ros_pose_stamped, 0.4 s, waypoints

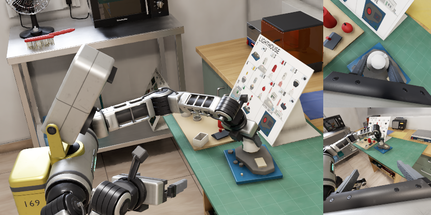R 304 -285 278, 43 80 -42, 89 -46 5, 110. L 611 166 74, 41 38 -83, 68 -73 0, 54. Base. Camera 334 -1180 927, 0 89 -46, 99 -5 -10
right_pose: {position: {x: 0.3043, y: -0.2850, z: 0.2783}, orientation: {x: -0.712, y: -0.450, z: -0.470, w: 0.262}}
right_gripper: {position: 0.1100}
left_pose: {position: {x: 0.6105, y: 0.1657, z: 0.0736}, orientation: {x: -0.891, y: -0.349, z: -0.270, w: 0.108}}
left_gripper: {position: 0.0538}
base: {forward: 0.0000, left: 0.0000, turn_left: 0.000}

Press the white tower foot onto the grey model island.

right_pose: {position: {x: 0.3041, y: -0.2849, z: 0.2784}, orientation: {x: -0.712, y: -0.450, z: -0.470, w: 0.262}}
left_pose: {position: {x: 0.6137, y: 0.1643, z: 0.0636}, orientation: {x: -0.891, y: -0.348, z: -0.272, w: 0.107}}
left_gripper: {position: 0.0439}
base: {forward: -0.0001, left: -0.0001, turn_left: 0.000}
